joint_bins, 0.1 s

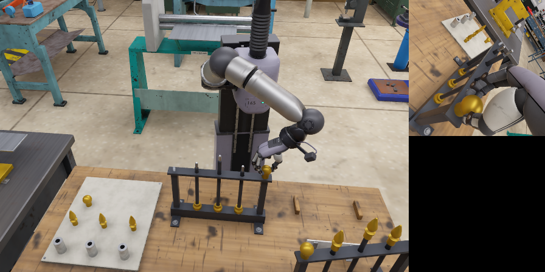R joints 129 4 49 80 122 102 -27, 488 -43 228, 0 0 -100, -17 -99 0, 20, tips 5 21 103, 21 51 104, 6 57 105, -8 36 47. Torso joints 829. Base. Camera 1177 -276 906, -79 6 -61, 7 100 0

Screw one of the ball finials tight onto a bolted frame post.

128 128 128 127 129 129 130 16 128 128 128 128 128 128 128 128 128 128 128 128 128 128 128 128
